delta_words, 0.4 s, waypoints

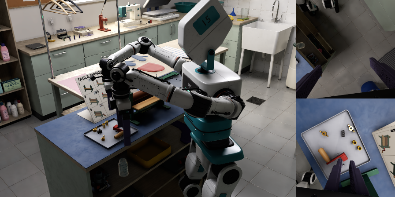R -229 767 1469, 1 100 0, -23 0 97, 20. L -111 633 983, 0 100 0, 27 0 -96, 128. Base. Camera 922, -1 44 90, 100 2 0

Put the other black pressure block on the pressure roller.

R left 71 down 81 near 36 tipnear 1 ccw 14 tipleft 1 close 1 L right 0 tipaway 0 B500500500
